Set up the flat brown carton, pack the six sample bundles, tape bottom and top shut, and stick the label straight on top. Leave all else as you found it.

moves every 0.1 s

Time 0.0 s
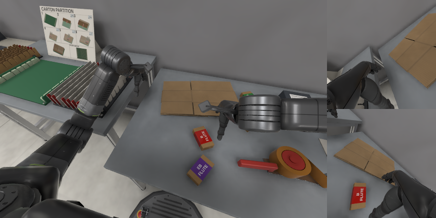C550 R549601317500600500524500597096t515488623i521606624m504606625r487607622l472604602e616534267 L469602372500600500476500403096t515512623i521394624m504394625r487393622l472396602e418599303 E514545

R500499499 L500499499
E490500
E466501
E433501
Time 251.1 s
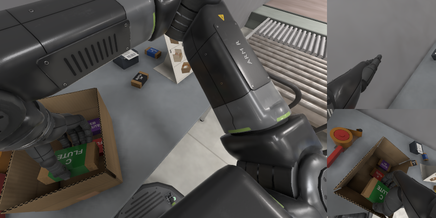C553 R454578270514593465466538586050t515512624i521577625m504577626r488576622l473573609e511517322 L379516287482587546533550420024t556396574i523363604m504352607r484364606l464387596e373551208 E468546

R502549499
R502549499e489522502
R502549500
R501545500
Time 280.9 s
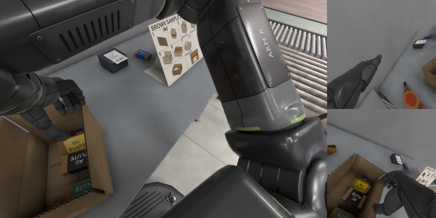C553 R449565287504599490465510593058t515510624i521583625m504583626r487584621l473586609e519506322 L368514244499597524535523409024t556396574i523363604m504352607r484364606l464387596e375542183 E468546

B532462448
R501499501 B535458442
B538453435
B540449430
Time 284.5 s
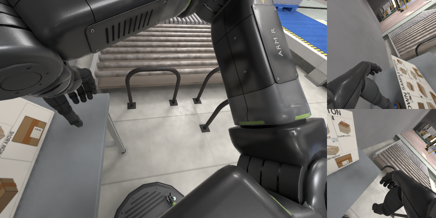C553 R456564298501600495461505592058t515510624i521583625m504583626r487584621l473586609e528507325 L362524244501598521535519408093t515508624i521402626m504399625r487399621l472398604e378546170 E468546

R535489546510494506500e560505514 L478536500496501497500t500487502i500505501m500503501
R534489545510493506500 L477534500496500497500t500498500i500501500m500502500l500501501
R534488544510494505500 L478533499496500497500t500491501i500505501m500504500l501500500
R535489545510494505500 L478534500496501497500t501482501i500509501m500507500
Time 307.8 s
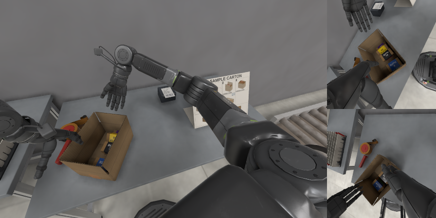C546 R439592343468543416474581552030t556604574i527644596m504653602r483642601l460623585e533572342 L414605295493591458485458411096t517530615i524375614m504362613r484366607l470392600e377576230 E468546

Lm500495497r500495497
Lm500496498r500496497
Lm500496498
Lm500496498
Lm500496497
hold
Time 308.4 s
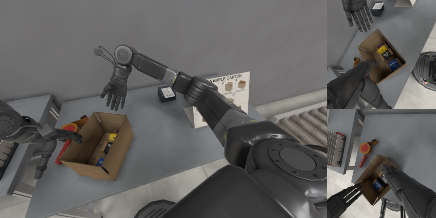C546 R439592343468543416474581552030t556604574i527644596m504653602r483642601l460623585e533572342 L414605295493591458485458411096t517530614i524375614m504353608r483361603l470391600e377576230 E468546

hold
R489505480499500492500 L502505505
R476511461497500484500 L503512511
R469514452497500481500 L503517513500501500500
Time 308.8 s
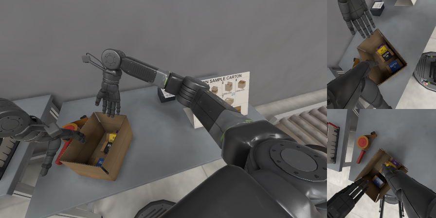C546 R434595335473545415484585550030t556604574i527644596m504653602r483642601l460623585e525572341 L415608298493591458485458411096t517530614i524375614m504352607r483361603l470391600e377578232 E468546

R472517457497500483500 L502519511
R483526471498500489500 L501526507
R494535486 L500533503
R504537495500500499500e503515497 L498534501
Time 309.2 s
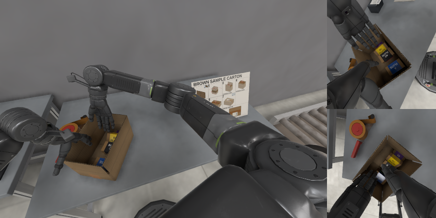C546 R427608322480546414499588548030t556604574i527644596m504653602r483642601l460623585e514574336 L415621302493591458485458411096t517530614i524375614m504352607r483361603l470391600e380582233 E468546

R509532496 L495530501
R515520496 L488519502
R520508496 L481507503
R524501496 L478501503
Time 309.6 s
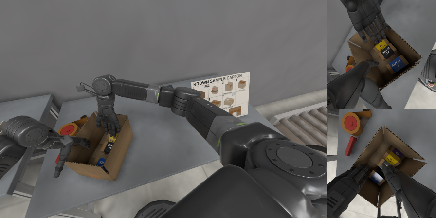C546 R433616321481547414499588548030t556604574i527644596m504653602r483642601l461623585e520579337 L409628303493591458484458411096t517530614i524375614m504352607r483361603l470391599e380585230 E468546

R521499496 L481498502l500498499
R503488500 L499487499l498496497
R485474505500501500500 L517474495l494496497
R480462513501500503500l497501499 L523464486500499500500l492497497
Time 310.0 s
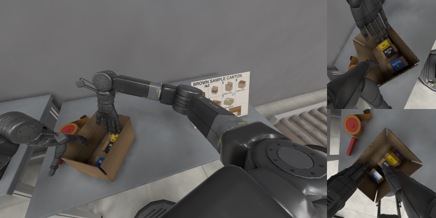C546 R432609322480546414498588548030t556604574i527644596m504653602r483642601l460622585e521577338 L410621302492591459484458411096t517530614i524375614m504352607r483361603l468387596e379583230 E468546

R487459522501500507500 L519461475l496500500
R498465532502500511500 L513466464l501502502
R507475540503500515500 L509475455l504503503e487488471
R514489547503501518500l501500500 L505488447
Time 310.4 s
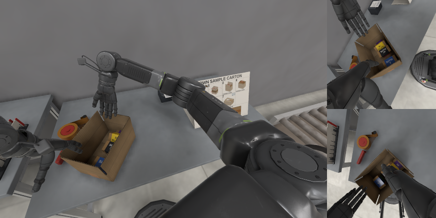C546 R431596337472545415482584551030t556604574i527644596m504653602r483642601l460623585e522571340 L415609286492591459485459410096t517530614i524375614m504352607r483361603l468389598e375579223 E468546

R517502548503501519500 L503499445
R514514546503500515500 L502511448
R508523538502500508500 L501521457
R498532521499501497500 L501533476
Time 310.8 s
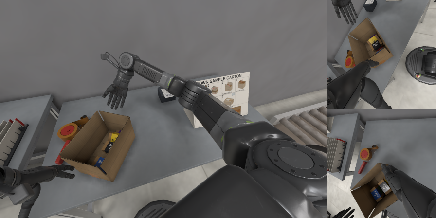C546 R435603355464542416468579553030t556604574i527644596m504653602r483642601l461623585e528575341 L415616267492591459485458410096t517531614i524375614m504352607r483361603l469390598e372577203 E468546

R490536502498501488500 L501539496
R488523484498500489500 L503527516
R492507472500500495500e500504499 L505509527
R496502466e511508501 L508501533
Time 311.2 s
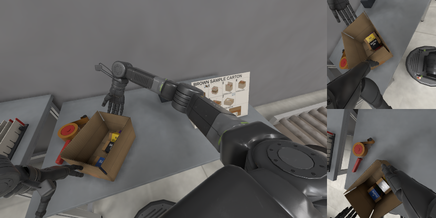C546 R431612348469544416478583552030t556604574i527644596m504654602r483643600l461623585e522576338 L416625274493591458485457411096t517531614i524375614m504353607r483361603l469390598e375583205 E468546

R497505464 L509504534
R496512465r499502497 L508512532m500497498
R495519467 L506519530m501493494
R496526473 L505526524m500489490
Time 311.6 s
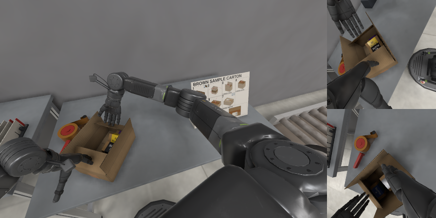C546 R429618335469546417478582553031t556604574i527644596m506656599r484645598l461623585e525582338 L418631287493590458485457411096t517531614i524375614m505358612r483361603l469390598e378588218 E468546

R497530479m498497504r497500498 L504529518m499487487
R499531487m498496504r497500498 L503530510m498487487
R501526494m497495506r499500499 L502525503m498491489
R502501505m497494506r501500499 L499499492m499499498
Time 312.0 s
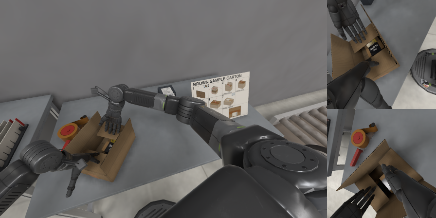C546 R428628331469545416478582553029t556604574i527644596m506653602r482642601l461623585e525588335 L419641291493591459485458410096t517531614i523375614m503342597r483361603l469390598e381593221 E468546

R504473515m497497504r501500499 L497472482i500497498m500503504
R505457521m497499501r501500499 L496458476i500496497m501502502
R505454522m498500500r500504495 L497454476i500499499m502498498
R505454522m500502498e495473509 L497454478i500502501
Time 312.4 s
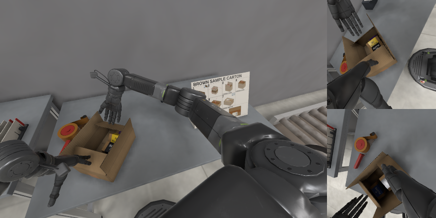C546 R430614339469545416478583552028t556604574i527644596m503650605r483640604l461623585e524581338 L418627283493591459485458410096t517531614i524371612m504347603r483361603l469390598e377587215 E468546

R508456520501498501500m501503497e498473509 L497458483500500500500m501498497
R520469512507490504500e512482509 L499473503504500499500m500501500
R532484502514481507500 L500490524508500498500m499501501e500497509
R541497495518476508500 L501500534511500498500m499498498
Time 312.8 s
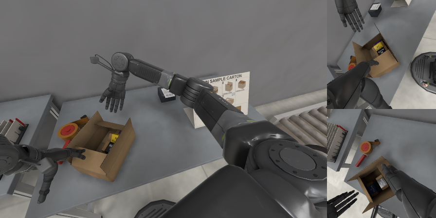C546 R440601344481554418463573557029t556604574i527644596m504653603r483642602l461623585e529573342 L417616286495594466484466407096t517531614i524374614m504348605r483361603l469390598e375582215 E468546

R545505493520475509500 L501504533512500498500
R545509491521475508500 L502506531512500498500m500498497
R544510489521474507500 L501505530512500498500m500500499
R542511488521474506500 L500505530512500498500
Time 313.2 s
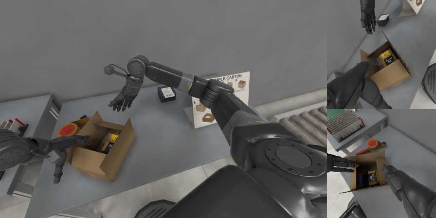C546 R459606341502577436434549557029t556604574i527644596m504653602r483642602l461623585e548575342 L417619300498598483483483403096t517531614i524374614m504349605r483361603l469390598e377585218 E468546

R542513488521474505500 L500506530513500498500m500497497
R542514487521474504500 L500506529513500498500
R540513486521474503500 L501506528512500498500
R539514485521474502500 L500505528512500499500m500499498
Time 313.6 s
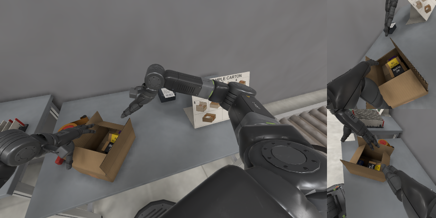C546 R477612337515593467413529539029t556604574i527644596m504653602r483642602l461623585e566576339 L417622314500600500483500401096t517531614i524374614m504347603r483361603l469390598e379590220 E468546

R537515484521475501500 L500506529511500499500
R531519485518478500500 L500507534510500499500
R523522487514482500500 L500507536508500499500m500497496
R513515492507489500500 L500505525505500499500
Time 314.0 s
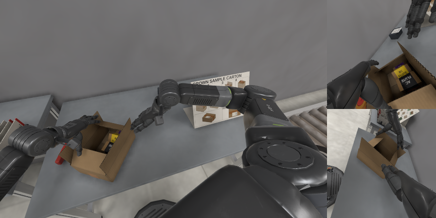C546 R489621333520598496404521517029t556604574i527644596m504653602r483642602l461623585e579575334 L416625329502599513483513402096t517531614i524374614m504349606r483361603l469390598e383594226 E468546

R505505497
R500499499500500500500
hold
hold
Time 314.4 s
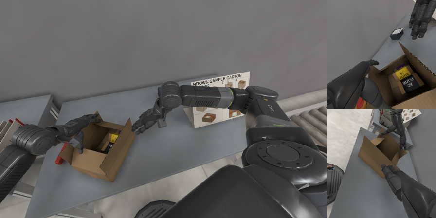C546 R489622332520598497403520516029t556604574i527644596m504653602r483642602l461623585e581575333 L416625330502599514483514402096t517531614i524374614m504349605r483361603l469390598e384595227 E468546

R500499499
R500500499
hold
hold
hold
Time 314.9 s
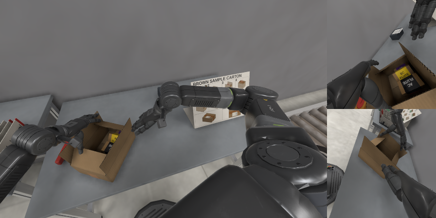C546 R489622332520598496403521516029t556604574i527644596m504653602r483642601l461623585e581575333 L416625330502599514483514402096t517531614i524374614m504349605r483361603l469390598e384595227 E468546

R499503491500504500500 L503513506503503499500
R498507484500507500500 L506528513505507499500
R496509483500507500500 L508536513502507499500
R494509488500505500500 L505533512498505501500
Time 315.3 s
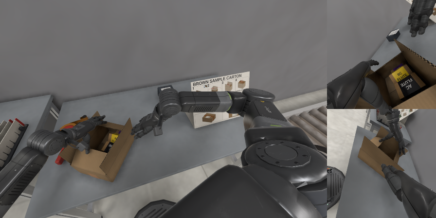C546 R488625327520598494405521524029t556604574i527644596m504653602r483642601l461623585e580578333 L419636335505599516476517404096t517531614i524374614m504349605r483361603l469390598e387598229 E468546

R492509495500503500500 L504533509493503502500t500501499
R491508500 L502532507490501503500t500502499
R491506502 L502531505490500503500i500501501
R491504501 L501530505492500503500t498500500i500506504
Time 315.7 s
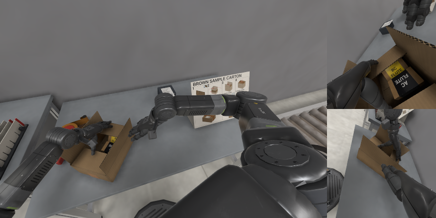C546 R485628327520598494406521526029t556604574i527644596m504653602r483642601l461623585e576581333 L420648338501600504473505404096t518531614i524371611m504349605r483361603l469390598e392600237 E468546

R494501501 L501520502495500502500t497500499i500506504
L500511500t496500499i500506504
Lt496499500i500506504m500495493
Lt494497501
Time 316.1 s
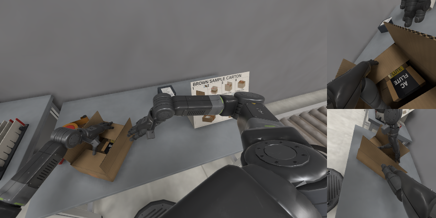C546 R483629328520598494406521526029t556604574i527644596m504653602r483642601l461623585e574582334 L420651339501600503473503404096t515532613i523373613m504347603r483361603l469390598e394600240 E468546

L499507498
Lt480495500i500503502m500497497
R499500501 Lt483497499i500504502m500499498
Lt485497499i500505504m500500501
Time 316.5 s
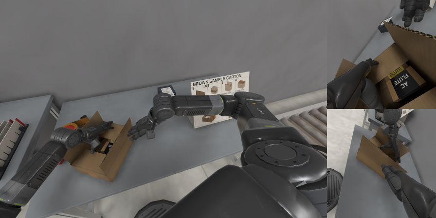C546 R483629328520598494406520526029t556604574i527644596m504653602r483642601l461623585e574582334 L420651339501600503473503404096t499527614i523373612m504345600r483361603l469390598e394601239 E468546

R499500501 Lt489497498i500507505m500504505
Lt492496499i500506505m500506507
Lt494496499i500508505m500505505
hold
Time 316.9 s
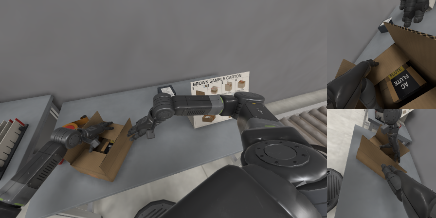C546 R483629328520598494406520526029t556604574i527644596m504653602r483642601l461623585e574582334 L420651339501600503473503404096t490525611i523376615m504349604r483361603l469390598e394601239 E468546

Lt487497496i501496497m501502501
Lt485498495i501494496m501503503
Lt487498495m501505505
Lt489496495i501494495m501509508
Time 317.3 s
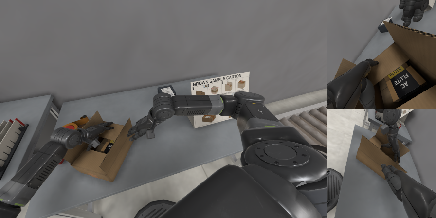C546 R483629328520598494406521526029t556604574i527644596m504653602r483642601l461623585e574582334 L420652339500600503473503404096t477522607i524372612m505348603r483361603l469390598e394601239 E468546

R499499500 Lt494496498i501495496m500511511
R491498503e490499504 Lt500498501m500514512
R481497505e480501507
R475498506
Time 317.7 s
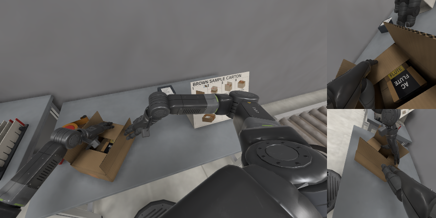C546 R478628329520598494406521526029t556604574i527644596m504653603r483642601l461623585e570582336 L420651339500600504473503404096t472520605i524368609m505351606r483361603l469390598e394601239 E468546

R474501506
R475503507501501500500m501501499
R475506507
R473513508m500503497
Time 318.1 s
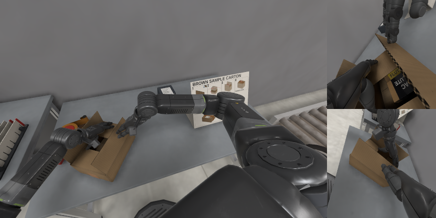C546 R469629332519598494406520527028t556604574i527644596m505649607r483642601l461623585e560585338 L419651339500600504473504404096t473520605i524367609m504352607r483361603l469390598e393601239 E468546

R471521509m500503496
R474528507 L499506497
R480530505m499505495 L499503497
R489527503m499506493 L499488498
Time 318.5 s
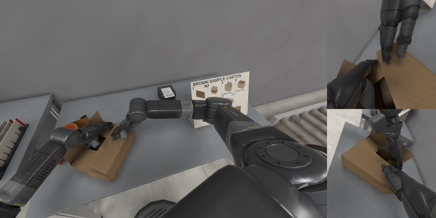C546 R459641335519598495406520527029t556604574i527644596m505652603r483642601l461623585e551590336 L420650339500600503473503404096t473520606i524367608m505353608r483361603l469390598e394600239 E468546

R496521501m500506493 L500469498496500500500e490484506
R500515499 L500452499t512505504i500501501m499494496
R502511498m500499500 L499441499t508504503m500491493
R502508499m500499500 L492442499499500498500t504503501
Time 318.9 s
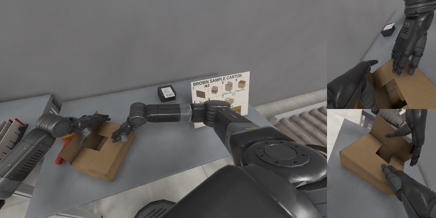C546 R458646334518598495406519527031t556604574i527644596m504655600r483642601l461623585e551592335 L419630338500600500473500404096t482522610i525368609m504352608r483361603l469390598e389593241 E468546

R502507499m500499500 L481448501498500495500m500499498
Rm500498501r499503496 L462468503496500489500
Rm500501497 L446488505495500485500t499502498
Rm500498501r499503495 L441499505495500484500
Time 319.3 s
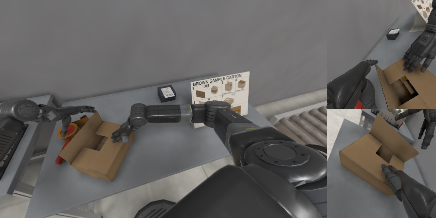C546 R458646335517598496405518527031t556604574i527644596m504656600r483642601l461623585e551593334 L402619340517598495473500404096t480523608i525368609m504352607r483361603l469390598e386585243 E468546

R502505499m500500497r499503495 L445499505496500485500
Rm500497500r500503494 L460500503497500489500
Rm500499497r500503494 L480500501
L496500500500500499500
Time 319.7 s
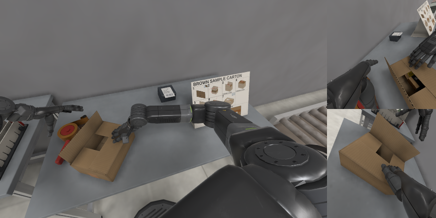C546 R458647335518598495406518527031t556604574i527644596m504656595r482645596l461623585e551593334 L390619341530595491472500404096t480524608i525368609m504352607r483361603l469390598e388581249 E468546

Rm500499502r500500498
Rm500498504r500500501
Ri500499501m500497505 L503509498500499501500
R502502498499499498500i500499502m500497506 L506526496
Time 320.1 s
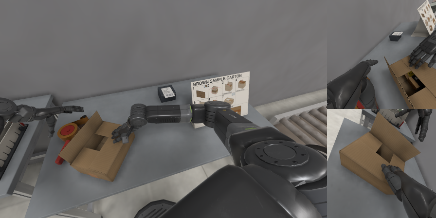C546 R458647335518598495406519527032t556604574i527644596m504657595r482646596l461623585e551593334 L390622341529595492473500404096t480524608i525368609m504352607r483361603l469390598e388581248 E468546

Rm500496506r500499502 L512533495500499500500
Rm500496507 L518525494
R502503499499499497500i500500499m501494508 L522512493500499500500
Ri500499501m501494508 L523504493
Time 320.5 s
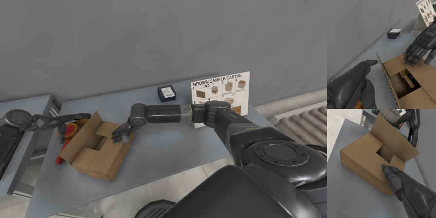C546 R458647335518598495405518526032t556604574i527644597m504657597r482645597l461623585e551593334 L397631339530595492474500404096t480524608i525368609m504352607r483361603l469390598e389589244 E468546

R502503498 L523500493e497505490
Ri500499500m501494508 L523502493
Ri500500499m502495506 L525506493i501502502
Ri500501499m502494507 L528512492
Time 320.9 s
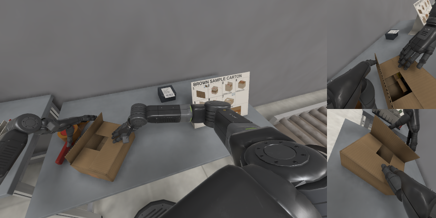C546 R458647335517598496405518526031t556604574i527643597m503656598r482645597l461623585e551593334 L407633336530595493475501403096t480524608i520367608m504352607r483361603l469390598e388592240 E468546

Rm502493508 L529519491i504503503
Rm503493508 L528528492
L522532494
Rm503492509 L514533496
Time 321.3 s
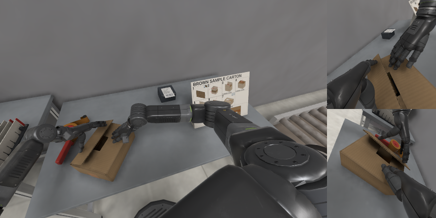C546 R458647335517598496405518526031t556604574i527644597m503656598r482645597l461623585e551593335 L416643334530595494475502403096t480524607i523368609m504352607r483361603l469390598e391598237 E468546

R507496497m503492509 L503519498
R514482495 L492496500t501498502i500502502
R519469494m502491509 L483479502i500502501
R521464493e516480508 L480469504i498503502
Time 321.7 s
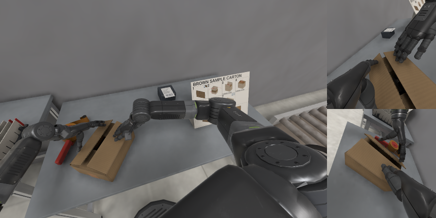C546 R463638333519598495405520526027t556604574i527644597m506649607r482645597l461623585e555590335 L413639334530595492474500403096t480523608i524370610m504352607r483361603l469390598e391597238 E468546

R521463493m500495505 L480467504i499504503
R521462494m499502499 L481466504t500501500i500504503
R516470495m498505495 L485473503
R508485497m498507493 L493485501
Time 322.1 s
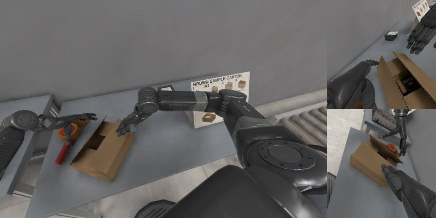C546 R471625331520598495406520526028t556604574i527644597m505650606r482645597l461623585e561582338 L406628336530595492474500403096t480520610i524374614m504352607r483361603l469390598e388591240 E468546

hold
Lt499504497
R500499499
hold
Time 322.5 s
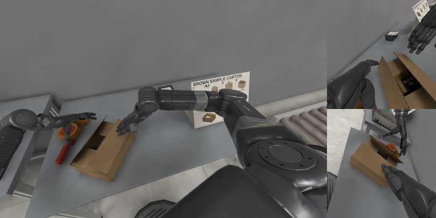C546 R471625331520598494406521526030t556604574i527644597m504653602r482645597l461623585e561582338 L406627336530595492474500403096t480523608i524374614m504352607r483361603l469390598e388590240 E468546

R501499498
R502498497
hold
hold
hold
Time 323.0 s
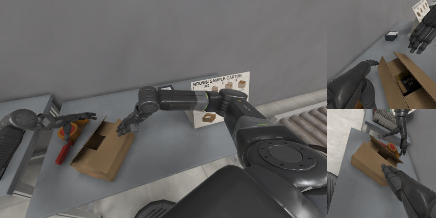C546 R471624331520598494406521526030t556604574i527644597m504653602r482645597l461623585e562582338 L406627336530595492474500403096t479524608i524374614m504352607r483361603l469390598e388590240 E468546

L486503485501503502500
L473506471502505504500
L466507464503507505500e484498470
L466507465503508505500
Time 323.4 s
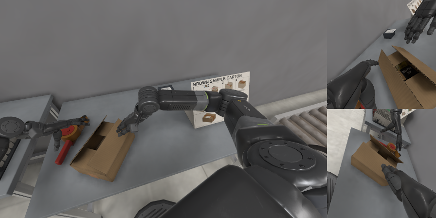C546 R471624330520598494406521526030t556604574i527644597m504653602r482645597l461623585e562582338 L396630327524597493468501405096t479524608i524374614m504352607r483361603l469390598e383590232 E468546

L467507466502508505500
L468508466502507505500
L467507466502506504500
L469507468502505504500
